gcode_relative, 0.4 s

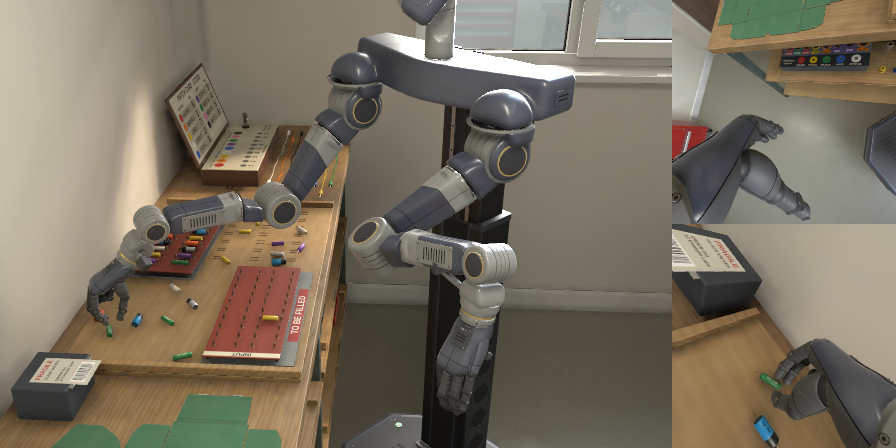R 687 -353 50, -1 0 -100, 92 -39 0, 16, tips 15 31 125, 24 62 125, 6 62 125, -10 40 66, -22 39 60. L 342 380 134, -42 0 -91, -91 0 42, 96, tips 15 12 123, 21 -106 124, 4 -106 125, -13 -107 122, -28 -104 102. Base. Camera 1194 1031 965, -58 -68 -44, -76 65 -1

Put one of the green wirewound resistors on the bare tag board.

T1 G91 G1 X11.6 Y2.6 Z-12.9 A0.4 B-0.2 C1.3 S19.4
